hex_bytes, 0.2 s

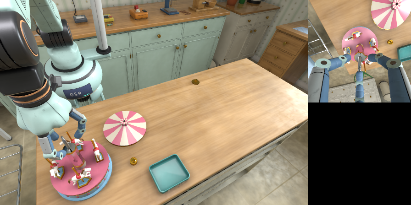R -210 358 213, -1 100 0, 93 1 -37, 46, tips 0 -31 147, 27 15 147, -27 16 147. Base. Camera 548, 2 71 70, 100 -3 0

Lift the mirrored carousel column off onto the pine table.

8018128B57DB805803ABD800800800800800800800800800800800800
